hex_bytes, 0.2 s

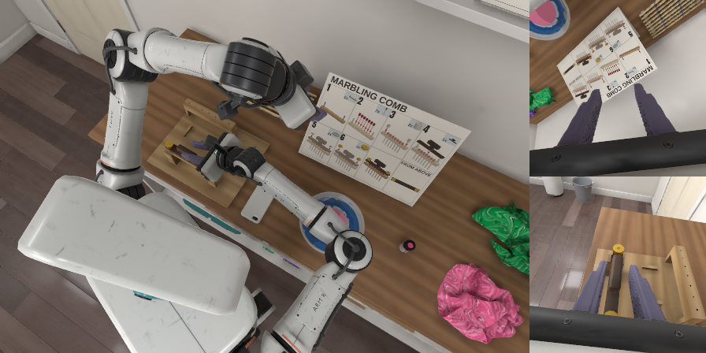R -217 820 432, -70 57 43, 52 0 86, 34. L 94 519 382, 45 80 40, -50 -14 85, 52. Base. Camera 993, 0 92 39, 100 0 0

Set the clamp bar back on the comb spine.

7AA8028A1800800800BB780080080080080080097E800800800
